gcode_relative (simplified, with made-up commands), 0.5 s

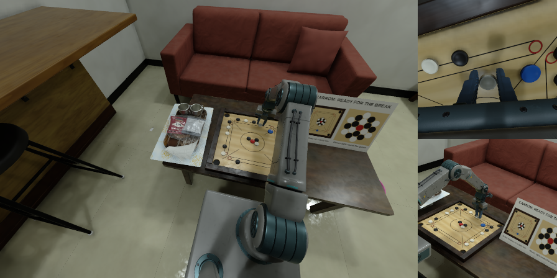R 703 -21 534, 0 0 -100, -17 -98 0, 27. Base. Camera -6 166 1265, 56 13 -82, 23 -97 0

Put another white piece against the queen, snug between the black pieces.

G91 G1 X-80.2 Y33.7 Z-6.5 A-0.2 B-0.1 C8.9 S23.0
